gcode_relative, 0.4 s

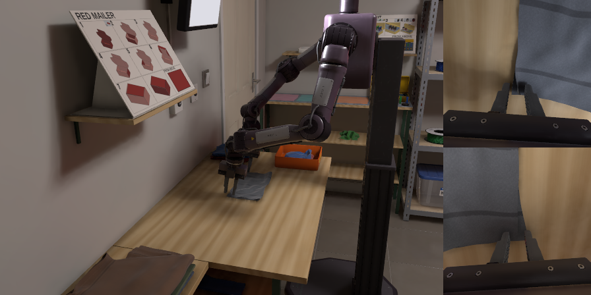R 476 -39 805, 15 1 -99, 99 4 15, 25. L 469 225 806, 15 0 -99, -99 -5 -15, 25. Base. Camera 2 1700 1512, 30 -90 -32, -95 -31 -2

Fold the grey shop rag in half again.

T1 G91 G1 X21.0 Y-1.2 Z12.6 A-0.1 B1.1 C0.0 S28.8
T2 G91 G1 X17.4 Y4.0 Z24.7 A-0.4 B1.6 C4.2 S29.4
